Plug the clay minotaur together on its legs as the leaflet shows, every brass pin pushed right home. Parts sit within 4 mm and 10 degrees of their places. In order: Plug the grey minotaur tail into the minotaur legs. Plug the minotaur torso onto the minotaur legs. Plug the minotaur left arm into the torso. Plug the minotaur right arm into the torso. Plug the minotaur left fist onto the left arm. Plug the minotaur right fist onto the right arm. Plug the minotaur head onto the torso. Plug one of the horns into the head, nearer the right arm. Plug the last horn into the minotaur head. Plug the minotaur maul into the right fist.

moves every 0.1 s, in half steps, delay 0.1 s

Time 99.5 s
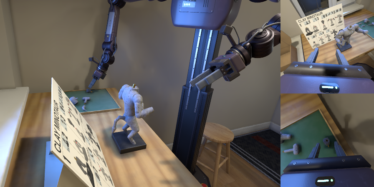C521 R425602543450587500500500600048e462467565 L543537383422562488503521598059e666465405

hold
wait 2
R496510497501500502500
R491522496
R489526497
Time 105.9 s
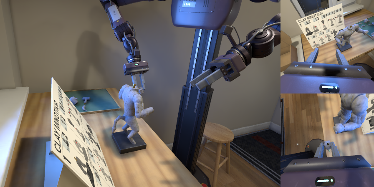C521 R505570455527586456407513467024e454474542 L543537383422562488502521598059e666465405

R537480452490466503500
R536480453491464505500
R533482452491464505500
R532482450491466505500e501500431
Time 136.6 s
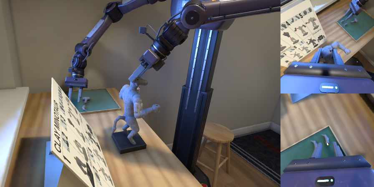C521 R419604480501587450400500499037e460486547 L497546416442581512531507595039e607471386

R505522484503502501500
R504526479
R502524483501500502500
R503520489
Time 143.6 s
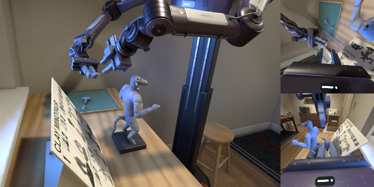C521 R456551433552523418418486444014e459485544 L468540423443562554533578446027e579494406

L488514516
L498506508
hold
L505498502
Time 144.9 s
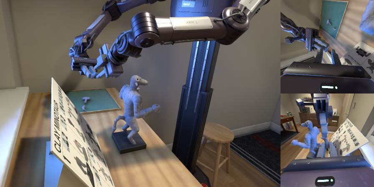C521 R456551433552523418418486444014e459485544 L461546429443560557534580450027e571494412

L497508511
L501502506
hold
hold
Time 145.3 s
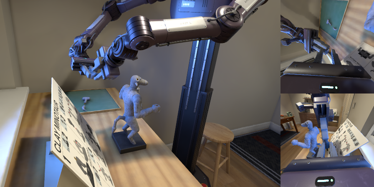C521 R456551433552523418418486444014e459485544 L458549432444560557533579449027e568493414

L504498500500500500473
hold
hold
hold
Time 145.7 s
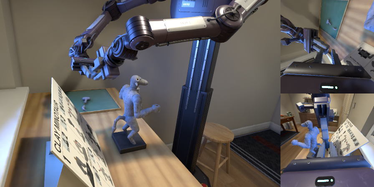C521 R456551433552523418418486444014e459485544 L458549432444560557533579449027e568493414

hold
hold
R503496501499500503513
L505498502500498500500
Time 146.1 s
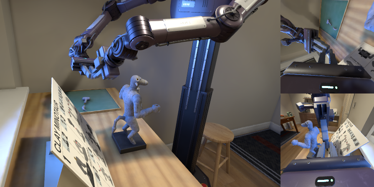C521 R456551433552523418418486444014e459485544 L458549432444560557533579449011e568493414

hold
hold
hold
R504500503500500500500
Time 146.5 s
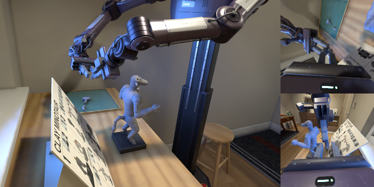C521 R456551433552523418418485444027e459484544 L459549432443560556533579449011e569493414

R502498503
R496494514
R489492525
R482490537
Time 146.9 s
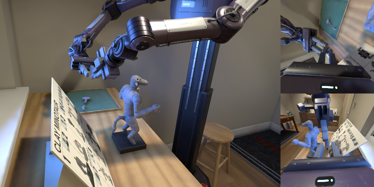C521 R455551434552523418418486444027e459484545 L458549432443560556533579449011e569493414

R478486542
R483488535
R491492521
R498496508
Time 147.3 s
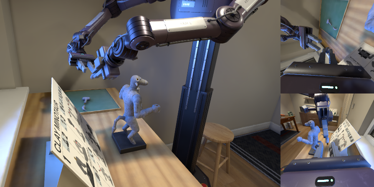C521 R450549443552523418418485444027e459481549 L458549432443560556533579449011e569493414

hold
R504498500
R504498503
hold
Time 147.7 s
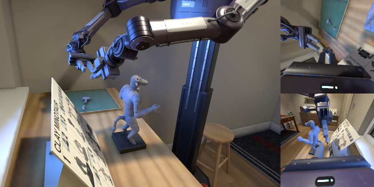C521 R449548443552523418418486444027e459480550 L458549432443560556533579449011e569493414

hold
hold
L505498504
hold
R504498503 L505496502
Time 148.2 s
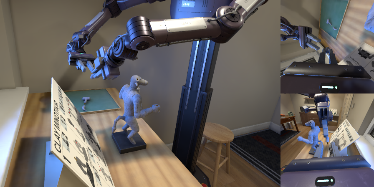C521 R449548443552523418418485444027e459480550 L458549432443560556533579449011e569493414

hold
hold
R500510512504504500504 L507490487496500505500
R496526525509508500510 L506480469490502510500
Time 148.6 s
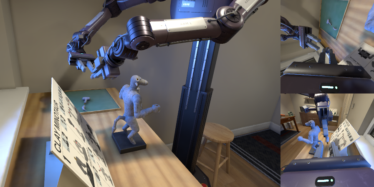C521 R449548444552523418418485444027e459480550 L459549432443560556533579449011e569493414

R489542543514514501500 L510470456487504514500
R483556555519518501500e506494519 L511466450485506515500
R480564564521522500500e506496519 L511474462488504511500
R478570567522524502500 L510484476489506509500
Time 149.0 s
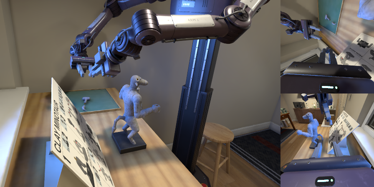C521 R446558452544532416413491451037e460479554 L459544423439559552524577441011e573492409

R476570568522524502500 L506490490477522520500
R476570568521524500500 L504494500459540534500
R479570569519526501500 L504498500446550543500
R479570569519526501500 L504498500439558550500
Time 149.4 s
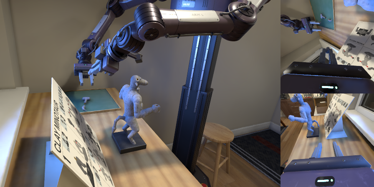C521 R441572465530544416406497465037e462479559 L460541420438559551507569428011e574490406

R477568570519526501500 L505498502438560553500
R478568567517526502500 L504498500438560553500e497470483
R479566562517526502500 L504498500437560551500
R482564554515524503500 L504498500435560552500
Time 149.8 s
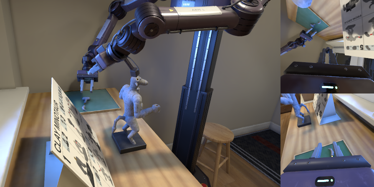C521 R435590483512558419401501486037e465483562 L460542420438559551446515417011e576485402

R485556536510516501500 L504498503436560554500
R494544515505508502500 L504498503436562554500
R498528497503504501500 L504498500437562551500
R500516488 L504498500437560551500
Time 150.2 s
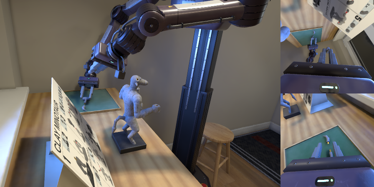C521 R431603491501564423400500499037e469490561 L460542420438560551422454459011e576480399

L504498500436560554500
R503500498 L503498501438560553500
L504496503438560553500
L504496503436562554500
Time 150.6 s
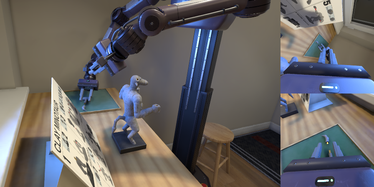C521 R431605489501564423400501500037e469492559 L460542420438560551444421524011e576473397

L504498500435562552500
L504498503437560551500
L503498501444554547500
L505496497453546540500
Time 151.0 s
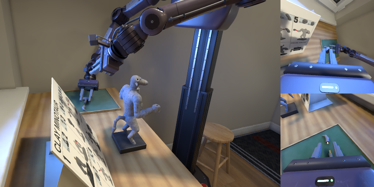C521 R431605489501564423400500500037e469492559 L460542420438560551500435576011e575467396

L511490487469530526500
L519482473484516516500
L538476456488516511500e520474487
L559472449486522512500e528464480
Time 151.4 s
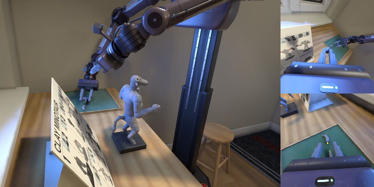C521 R431605489501564423400501499037e469492559 L462540417438560551532460586011e576462394

L580476451486528512500
L596482458490532510500
L604488465493532508500
L606492473495532507500
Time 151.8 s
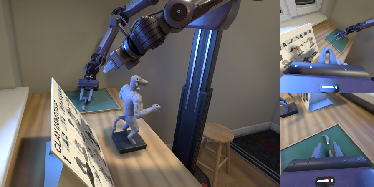C521 R431605489501564423400500499037e469492559 L478535406443560557552472581011e585454389

L602496482497530506500e544488485
L592498488500526504500e540498489
L569504501502518503500e530506492
L545512511501510502500
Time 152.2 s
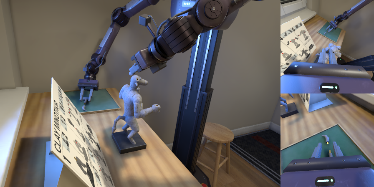C521 R431605489501564423400500499037e469492558 L497534401452559565568478570011e597450385

L520514516
L504512516
R503498501 L500508512
L500502504
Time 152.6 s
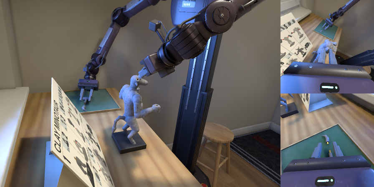C521 R431605489501564423400500500037e469492559 L505536403456558569573478565011e600451385

hold
hold
hold
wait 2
L502498499
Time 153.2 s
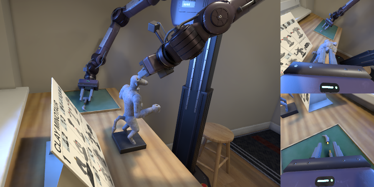C521 R431605489501564423400500499037e469492559 L505537404456558569573478565011e599451385

hold
hold
hold
L504504503502498499500
L503510505502496499500
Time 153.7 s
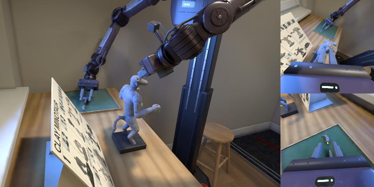C521 R431605489501564423400500499037e469492559 L504537404456558569573478565011e599451385

L499510507
L499508510
L500504509
L502504508
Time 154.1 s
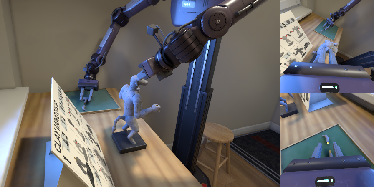C521 R431605489501564423400500499037e469492559 L504539405455557569572477566011e599453385

hold
L502504503500500500500
hold
hold
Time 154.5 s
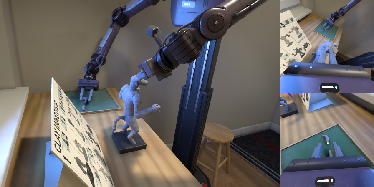C521 R431605489501564423400500499037e469492559 L503540406455557569572477566011e599453385

hold
hold
L502502503500500500500
L501504506501502502500
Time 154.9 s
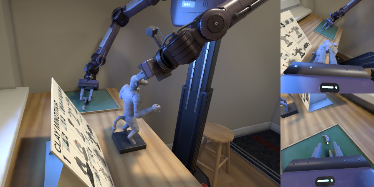C521 R431605489501564423400500499037e469492559 L503540406455557569572477566011e599453385

hold
hold
hold
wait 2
R502504487 L504502503499500498513
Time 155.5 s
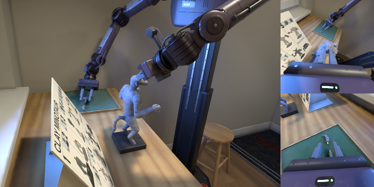C521 R431605489501564423400500499037e469492559 L503540407455556570573477565011e598454385

R503512476501502502500
R502518471
R502518474
R504514479 L504502503500500500500
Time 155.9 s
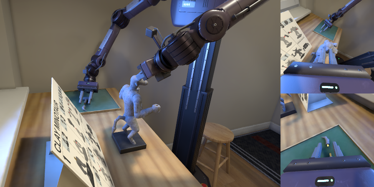C521 R431608485500565424400500500037e470495556 L503540407456556570572477565011e598454385

R502508487
R502504495
hold
hold
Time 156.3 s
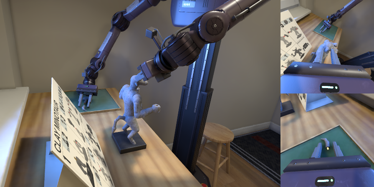C521 R431611482500565424400500500037e470498552 L503541407456556570572477565024e598454385

R503496501501500502463
hold
R503498501
hold
